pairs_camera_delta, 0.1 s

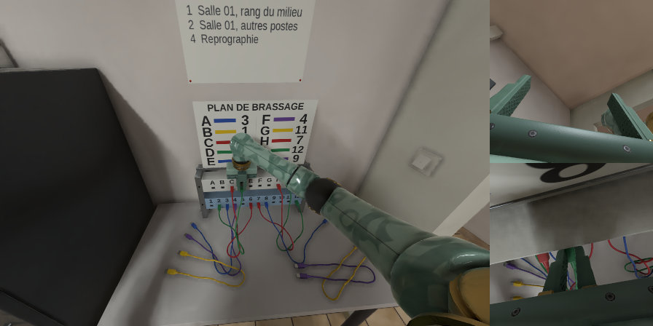R -13 102 675, -1 79 62, 100 -4 6, 13. L -390 182 22, 13 -87 -47, 78 39 -50, 110. Base. Head -25 32. Camera 1468, 0 -85 -53

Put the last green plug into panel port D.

R: position x=+0 y=-2 z=+2 rotation rx=+0.6 ry=+0.0 rz=+0.1 grip=-13 | L: position x=+0 y=-1 z=+1 | base forward=+0 left=+0 turn_left=+0.0
